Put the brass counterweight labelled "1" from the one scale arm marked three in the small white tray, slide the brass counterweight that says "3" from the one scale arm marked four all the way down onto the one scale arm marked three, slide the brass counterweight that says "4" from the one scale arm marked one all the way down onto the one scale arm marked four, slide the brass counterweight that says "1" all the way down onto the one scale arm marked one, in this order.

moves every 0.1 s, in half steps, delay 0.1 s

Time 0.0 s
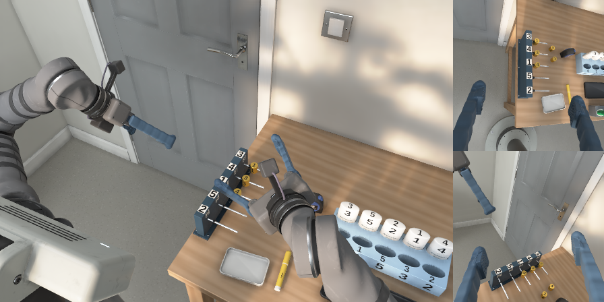C548 R505644374465532588580461546124e575672268 L449666415547584528578477442124e352658415

hold
L503504503500502500500
L511508506500506500492
L523520514503514501500
L541532524503522503487
L556546535506532504500
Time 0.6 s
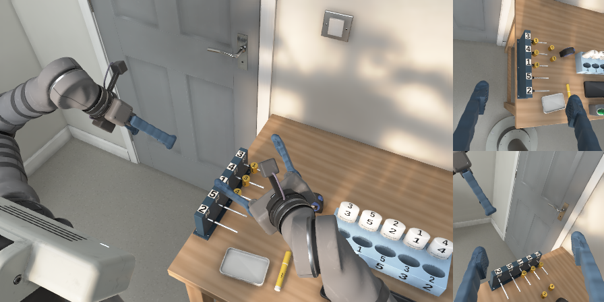C548 R505644374465532588580461546124e575672268 L450667416547584527576477439116e352659415

L571558544508538503491
L579568547508544503500
L585574551508548503492
L585576553510548504500
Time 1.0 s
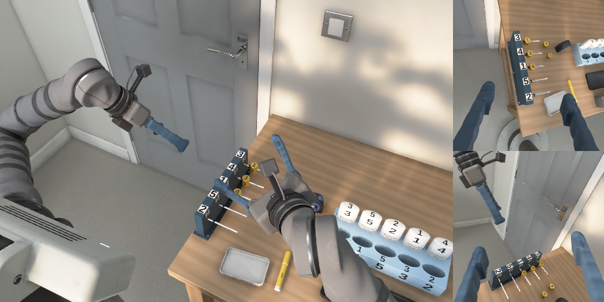C548 R505644374465532588580461546124e575672268 L462677422550584519561481423095e360667418

L587578552510548504492
L587580552510548504500
L588582554510550502492
L586584555510550502500e575548512
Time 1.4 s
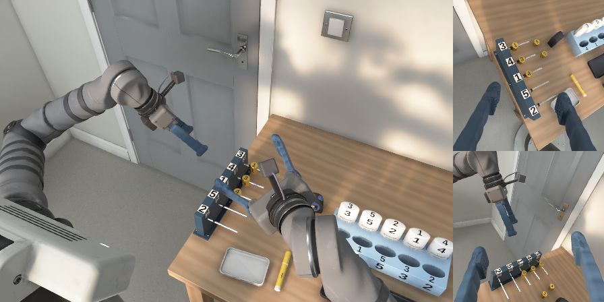C548 R505644374465532588580461546124e575672268 L476689430552585509539486409079e370674421

L586586555510550502492
L585588553510548504500
L585590553510548504493
L585590553510548504500
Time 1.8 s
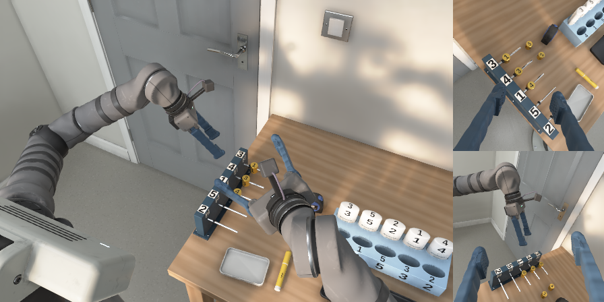C548 R505644374465532588580461546124e575672268 L489703439551586499513491401063e383680423

L585592553510548502492
L585594553510548502500
L585594553510548502494
L580590551510546504500
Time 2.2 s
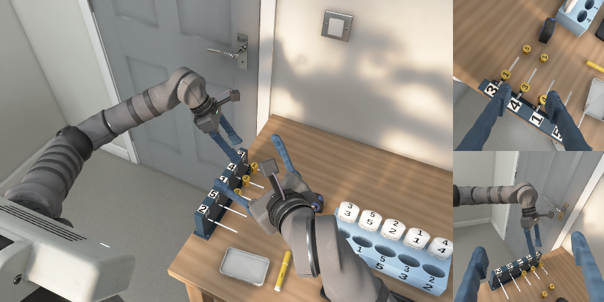C548 R505644374465532588580461546124e575672268 L503717447548587489487495401048e399683424

L572582548510542502500
L558566539510534502500
L542550528507524501500
L527530517504514500500
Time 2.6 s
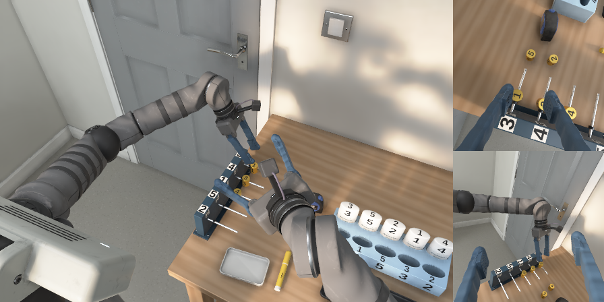C548 R505644374465532588580461546124e575672268 L514730454543589482465498406047e415681423

hold
L506506504
hold
hold
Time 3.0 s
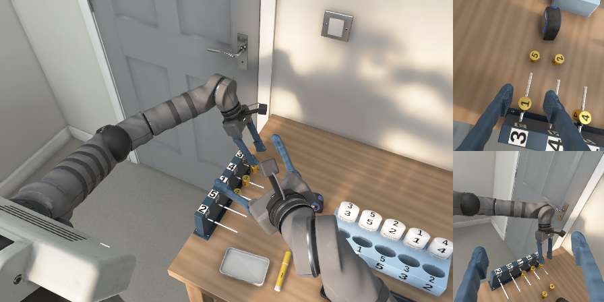C548 R505644374465532588580461546124e575672268 L516733455542589482461500408047e418681422

hold
L498510501500500500497
L496522502500500500493
L493542503
L491560504
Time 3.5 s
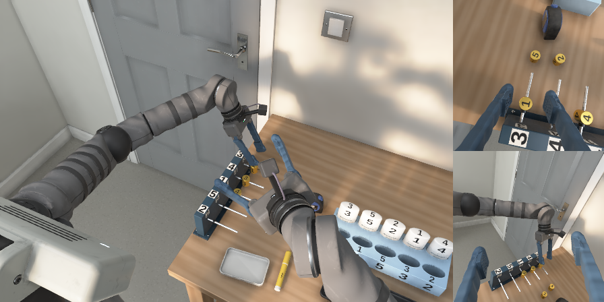C548 R505644374465532588580461546124e575672268 L516735455542589482461500408045e418682422

L493568505503500501500e505534485
L494566502
L498554501
L498540501500500500500
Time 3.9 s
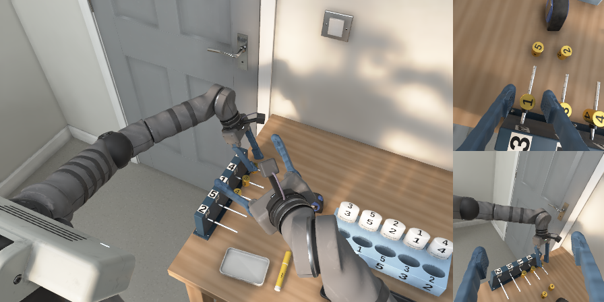C548 R505644374465532588580461546124e575672268 L515743456542589482461500408040e419686420

hold
hold
hold
L500502500500500500460
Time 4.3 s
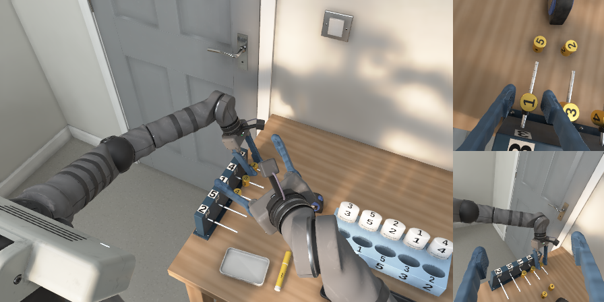C548 R505644374465532588580461546124e575672268 L515748456542589482461500408040e419688419

hold
hold
hold
hold
hold
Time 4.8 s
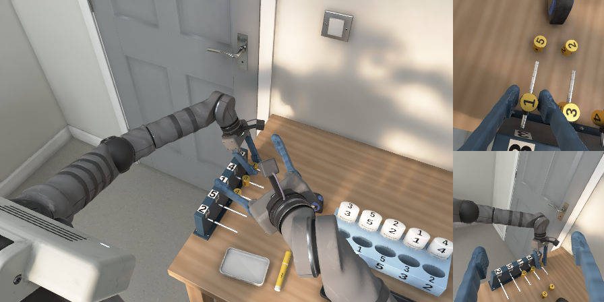C548 R505644374465532588580461546124e575672268 L515749456542589482461500408024e419688419

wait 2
L511500495
L521500489
L543500478
L559500471
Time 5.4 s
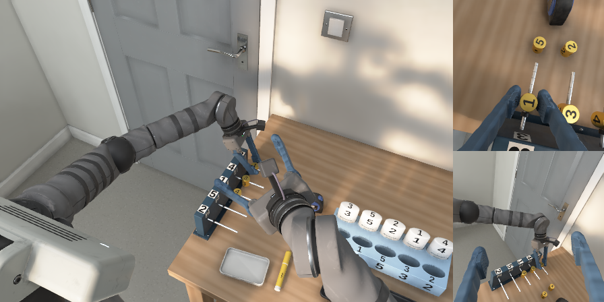C548 R505644374465532588580461546124e575672268 L516749455542589482461500408024e421688419

L569500464
L573500462
L568500465
L560500468
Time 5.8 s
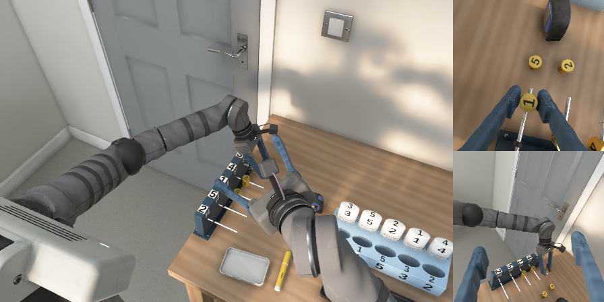C548 R505644374465532588580461546124e575672268 L527749449541589482460500408024e430688416

L551500466
L539500459
L516498445
L491498428e456536499
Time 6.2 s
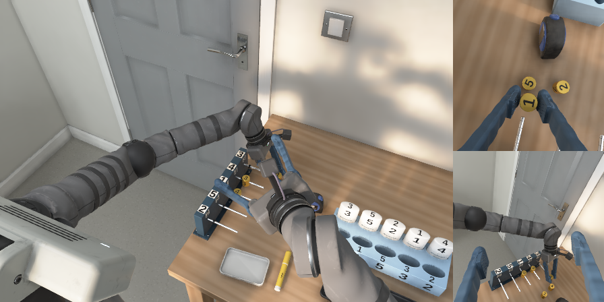C548 R505644374465532588580461546124e575672268 L534749443541589482461500408024e434688415

L467498407
L452496386
L444496372
L440496365
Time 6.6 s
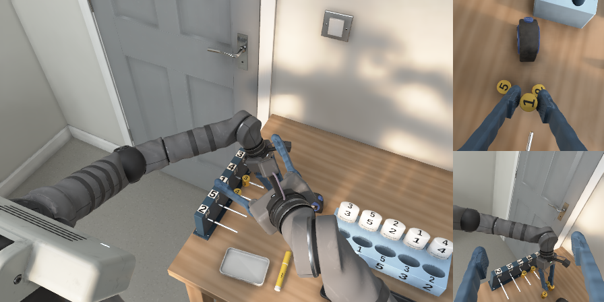C548 R505644374465532588580461546124e575673268 L530748429542589483461501408024e421696415

L440496363e423538492
L439496361e430536488
L439496361e437532485
L437494362e444528485
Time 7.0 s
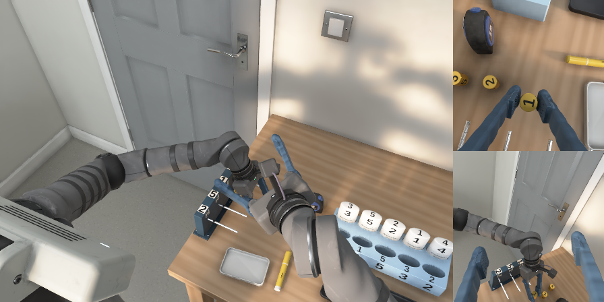C548 R505644374465532588580461546124e575673268 L520748408542589483461501408024e409701414

L437494362
L440498365
L445510380
L451522399
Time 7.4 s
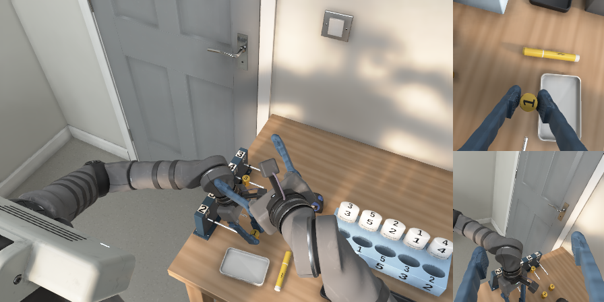C548 R505644374465532588580461546124e575673268 L510747387542589483461501408024e401705411

L465528432
L477532462
L489524483
hold
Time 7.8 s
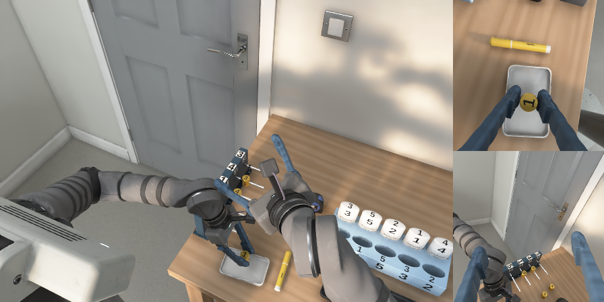C548 R505644374465532588580461546124e575673268 L505752376542589482461500408024e398709409

hold
hold
hold
L501508502
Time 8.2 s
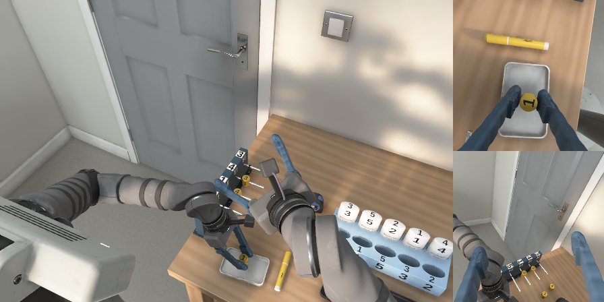C548 R505644374465532588580461546124e575672268 L504753375542589482461500408024e398709409

L501516502
L503528503
L505536502
L505534502
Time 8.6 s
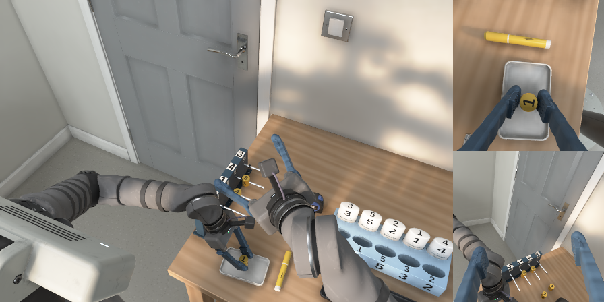C548 R505644374465532588580461546124e575672268 L505756376541589482461500408024e397710408

L503526501
L502516499
L500512500500500500512
L500508500
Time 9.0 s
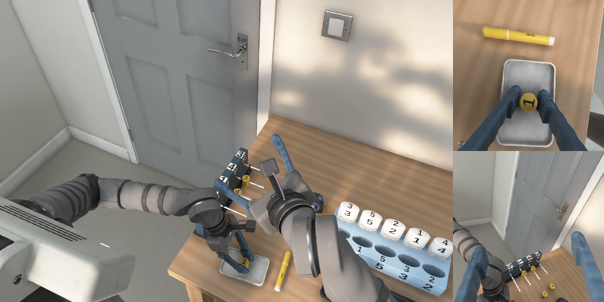C548 R505644374465532588580461546124e575672268 L505760376542589482461500408024e397711407

hold
L500504500
hold
hold
hold
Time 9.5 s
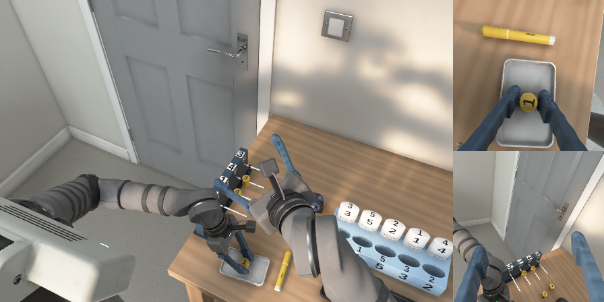C548 R505644374465532588580461546124e575672268 L505760376541589482461500408036e397711406

hold
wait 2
L500490500e502502499
L500476500
L500448500
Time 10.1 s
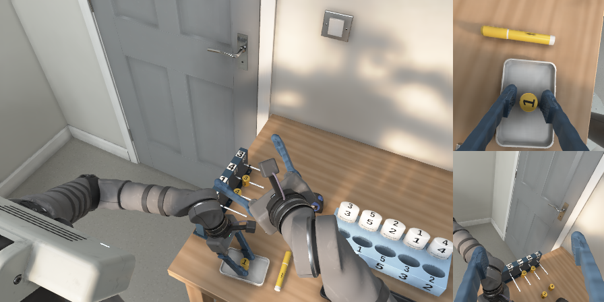C548 R505644374465532588580461546124e575672268 L505759376542589482461500408036e397712406

L501422502
L501396508
L500384520
L501398554
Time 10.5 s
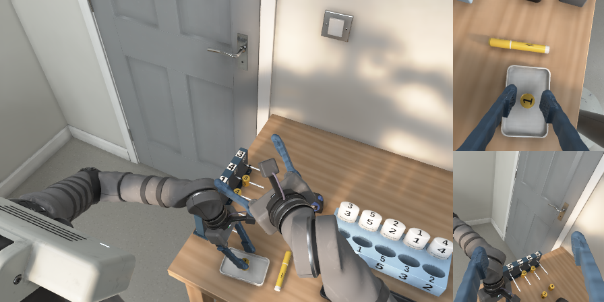C548 R505644374465532588580461546124e575672268 L505745377542589482461500408036e400706411

L501426589e500450535
L502458618e488458527
L502478634501500502503e485464521
L502492643501500502503
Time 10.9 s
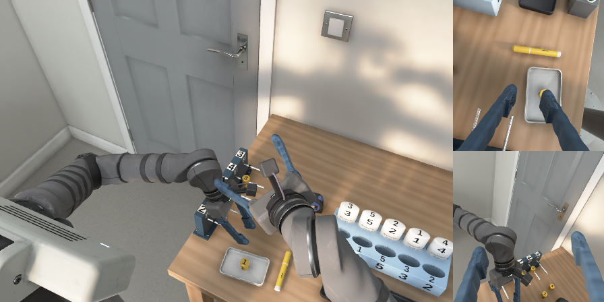C548 R505644374465532588580461546124e575672268 L506736390541589482461500408036e399700415

L503496646
L503500646
L503498646
L503500644
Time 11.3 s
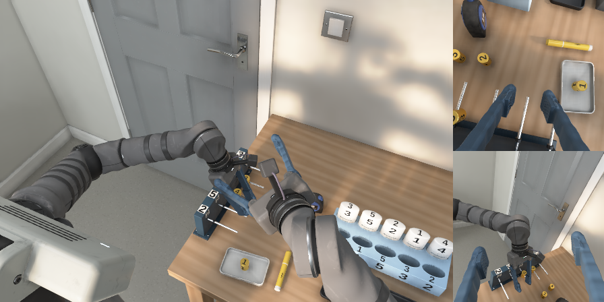C548 R505644374465532588580461546124e575672268 L507736415540590482460499408039e399693419

L502498643
L502502632
L503508614
L501516580
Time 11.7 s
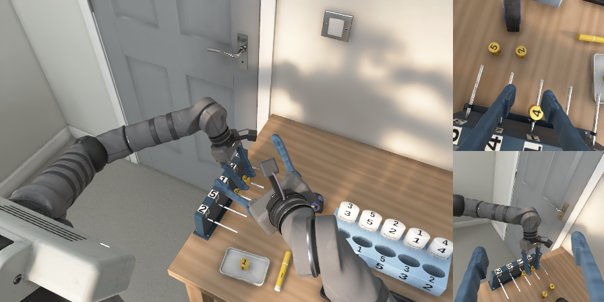C548 R505644374465532588580461546124e575672268 L507736437541590482460499408039e403688421

L501522548
L499520522
hold
hold
